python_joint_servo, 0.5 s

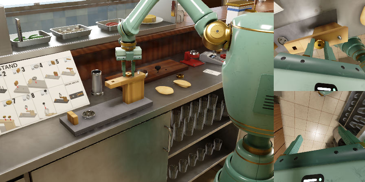R joints 4 137 5 126 154 -78 63, 335 -340 1183, 0 0 -100, 22 98 0, 110. L joints 151 35 83 116 40 56 -135, 20 609 1072, -1 0 -100, 35 -94 -1, 29. Torso joints 380. Base. Camera -1147 356 1557, 89 16 -43, 18 -98 1
right.servo_j([0.062, 2.395, 0.080, 2.191, 2.692, -1.365, 1.107])
right.gripper.move(0.110)
left.servo_j([2.641, 0.616, 1.450, 2.026, 0.699, 0.973, -2.351])
left.gripper.move(0.029)
torso.move(0.380)
base.move(0.000, 0.000, 0.000)

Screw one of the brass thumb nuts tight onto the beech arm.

right.servo_j([0.059, 2.395, 0.081, 2.188, 2.692, -1.365, 1.107])
left.servo_j([2.884, 0.583, 1.449, 2.027, 0.495, 0.792, -2.851])
left.gripper.move(0.016)
